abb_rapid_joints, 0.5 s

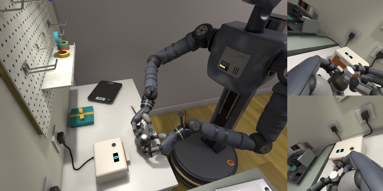R joints 44 37 -66 98 17 -23 118, 600 -9 105, 17 91 -39, 98 -20 -4, 18, tips 15 24 124, 15 71 126, 6 43 70, -10 40 62, -21 38 56. L joints 16 12 -41 100 -24 -47 120, 597 4 58, 58 -69 -44, -77 -64 0, 40, tips 14 -20 124, 24 -75 125, 6 -75 126, -10 -43 56, -22 -42 51. Torso joints 633. Camera 860 344 690, -44 -64 -63, -83 55 3
T_ROB_R: MoveAbsJ [44.1,37.1,-66.0,98.2,17.1,-22.6,117.5], vmax, fine, tool0;
T_ROB_R: g_MoveTo 18.1;
T_ROB_R: Set_thumb [15.1,24.3,124.3];
T_ROB_R: Set_index [14.7,71.5,125.6];
T_ROB_R: Set_middle [6.4,43.3,70.1];
T_ROB_R: Set_ring [-9.6,39.7,62.0];
T_ROB_R: Set_little [-21.0,38.4,55.7];
T_ROB_L: MoveAbsJ [15.6,11.8,-40.5,100.1,-24.4,-47.3,119.8], vmax, fine, tool0;
T_ROB_L: g_MoveTo 40.3;
T_ROB_L: Set_thumb [14.1,-19.5,124.2];
T_ROB_L: Set_index [24.0,-74.7,124.9];
T_ROB_L: Set_middle [6.4,-74.9,125.7];
T_ROB_L: Set_ring [-10.2,-43.0,56.1];
T_ROB_L: Set_little [-22.0,-42.1,50.8];
Set_torso [633.0];

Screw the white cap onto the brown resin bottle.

T_ROB_R: MoveAbsJ [44.5,36.5,-66.1,97.5,17.3,-22.6,117.4], vmax, fine, tool0;
T_ROB_R: g_MoveTo 9.0;
T_ROB_R: Set_thumb [15.2,33.6,124.8];
T_ROB_R: Set_index [14.8,70.9,125.5];
T_ROB_R: Set_middle [6.4,43.1,74.1];
T_ROB_R: Set_ring [-9.6,39.8,66.3];
T_ROB_R: Set_little [-21.1,38.9,60.1];
T_ROB_L: MoveAbsJ [15.7,11.8,-40.6,100.1,-24.3,-47.4,119.7], vmax, fine, tool0;
T_ROB_L: g_MoveTo 25.0;
T_ROB_L: Set_thumb [19.5,-50.5,115.3];
T_ROB_L: Set_index [22.6,-59.3,122.1];
T_ROB_L: Set_middle [6.0,-60.6,120.8];
T_ROB_L: Set_ring [-10.6,-42.5,56.0];
T_ROB_L: Set_little [-21.6,-42.1,50.7];
